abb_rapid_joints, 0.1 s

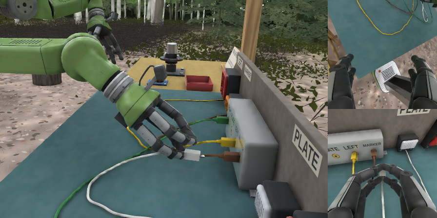R joints 7 -16 47 62 11 -47 104, 655 -270 77, 79 -11 -60, -14 -99 0, 0, tips 18 -4 145, 18 5 146, -18 9 147, -18 -9 147. L joints 56 -46 83 66 154 154 140, 337 327 139, 33 -53 -78, -43 -82 38, 126, tips 18 74 147, 18 -74 147, -18 -74 147, -18 74 147. Torso joints 800. Base. Camera 660 -821 335, -8 94 -32, 99 10 4
T_ROB_R: MoveAbsJ [6.9,-15.9,46.8,62.1,10.9,-46.5,103.8], vmax, fine, tool0;
T_ROB_R: g_MoveTo 0.0;
T_ROB_R: Set_thumb [18.4,-3.6,145.0];
T_ROB_R: Set_index [18.4,4.7,146.4];
T_ROB_R: Set_middle [-18.4,9.3,147.3];
T_ROB_R: Set_ring [-18.4,-9.0,147.4];
T_ROB_L: MoveAbsJ [56.4,-45.8,82.5,65.7,153.5,153.8,140.4], vmax, fine, tool0;
T_ROB_L: g_MoveTo 126.1;
T_ROB_L: Set_thumb [18.4,74.0,146.6];
T_ROB_L: Set_index [18.4,-74.1,146.5];
T_ROB_L: Set_middle [-18.4,-74.1,146.5];
T_ROB_L: Set_ring [-18.4,74.1,146.5];
Set_torso [800.0];
Set_base [0.0,0.0,0.0];

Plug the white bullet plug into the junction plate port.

T_ROB_R: MoveAbsJ [1.9,-15.4,47.9,62.0,8.2,-48.5,108.4], vmax, fine, tool0;
T_ROB_R: Set_thumb [18.4,32.7,115.2];
T_ROB_R: Set_index [18.4,-46.1,95.7];
T_ROB_R: Set_middle [-18.4,-43.6,96.2];
T_ROB_R: Set_ring [-18.4,44.8,95.4];
T_ROB_L: MoveAbsJ [56.4,-45.7,82.5,65.7,153.6,153.8,140.5], vmax, fine, tool0;
Set_base [-0.1,0.0,0.0];
